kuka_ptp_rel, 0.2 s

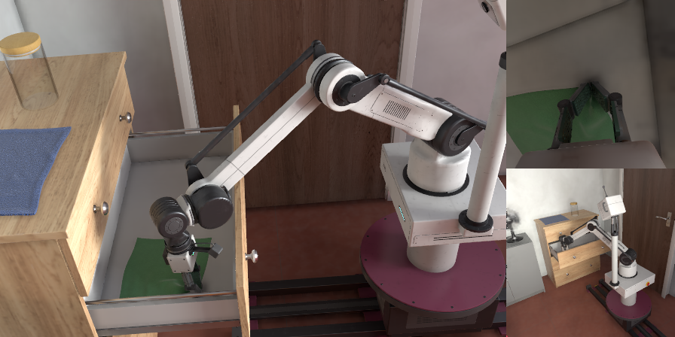R joints -24 55 122 4 97 33, 744 339 575, -14 2 -99, 15 99 0, 4. Torso joints 8. Base. Camera 563 1303 1687, 1 -79 -61, -100 4 -7

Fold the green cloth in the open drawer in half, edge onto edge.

PTP_REL {A1 -0.01, A2 -0.24, A3 -0.24, A4 0.00, A5 0.00, A6 0.01}
GRIP(5.9)
